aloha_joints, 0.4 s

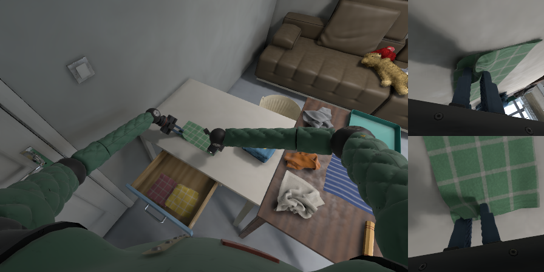R joints 58 25 -102 89 -138 60 22, 706 0 783, 26 5 -96, 85 -49 20, 14. L joints 32 33 -48 66 92 -59 -127, 818 224 784, 8 -68 -72, 75 -44 50, 14. Torso joints 937. Base. Head 6 53. Camera 140 9 1687, 59 6 -81, 10 -100 0
[0.564, 0.575, -0.841, 1.155, 1.607, -1.023, -2.217, 0.13, 1.009, 0.432, -1.788, 1.561, -2.413, 1.048, 0.378, 0.13, 0.937, 0.000, 0.000, 0.000, 0.098, 0.929]

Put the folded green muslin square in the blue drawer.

[0.564, 0.598, -0.856, 1.178, 1.623, -1.015, -2.210, 0.13, 1.003, 0.430, -1.789, 1.574, -2.425, 1.059, 0.394, 0.15, 0.938, 0.000, 0.000, 0.000, 0.098, 0.929]
